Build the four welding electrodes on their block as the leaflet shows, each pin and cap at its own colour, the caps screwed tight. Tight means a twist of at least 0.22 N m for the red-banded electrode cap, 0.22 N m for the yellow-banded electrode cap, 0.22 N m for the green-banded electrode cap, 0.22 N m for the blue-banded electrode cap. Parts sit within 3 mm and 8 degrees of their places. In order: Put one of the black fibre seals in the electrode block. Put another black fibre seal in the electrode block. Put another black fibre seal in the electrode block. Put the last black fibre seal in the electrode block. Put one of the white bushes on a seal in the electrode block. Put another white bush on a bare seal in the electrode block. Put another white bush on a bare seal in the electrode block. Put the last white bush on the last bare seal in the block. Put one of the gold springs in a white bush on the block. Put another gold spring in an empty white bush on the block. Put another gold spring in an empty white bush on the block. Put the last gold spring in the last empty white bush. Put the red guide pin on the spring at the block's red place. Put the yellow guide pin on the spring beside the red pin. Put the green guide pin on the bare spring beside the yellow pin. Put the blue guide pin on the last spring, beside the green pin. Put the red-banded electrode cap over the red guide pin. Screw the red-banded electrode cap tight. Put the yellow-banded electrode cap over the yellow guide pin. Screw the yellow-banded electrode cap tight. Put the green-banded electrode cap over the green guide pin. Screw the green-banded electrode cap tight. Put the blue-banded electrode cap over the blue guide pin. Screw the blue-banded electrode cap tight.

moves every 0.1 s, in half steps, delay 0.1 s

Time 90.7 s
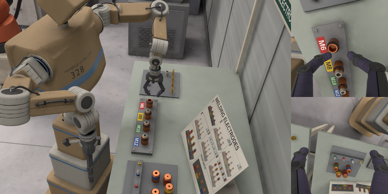C542 R461743430500600500488500599126t500426646i500574647e415653408 L523783579500600500597500476032t500524646i500476646e523684621

L530508605500518500500
L529508603502518499500
L532506604502518499500
L530506605500518500500
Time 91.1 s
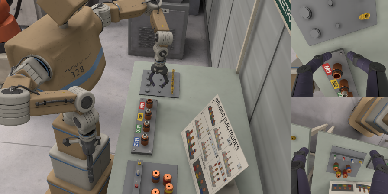C542 R461743430500600500488500599126t500426646i500574647e415653408 L530786602500600500593500463032t500524646i500476646e515684640

L531506602500518500500
L531508602501518497500
L528506601501518497500e469512533
L529506603502518499500
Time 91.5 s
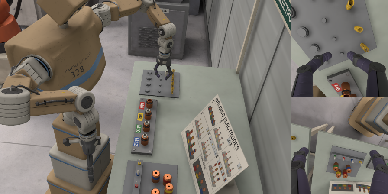C542 R461743430500600500488500599126t500426646i500574647e415653408 L537788625500600499587500451032t500524646i500476646e506684652

L529506603502518499500
L527506593502516499500
L522506577502514499500
L515506555501510497500
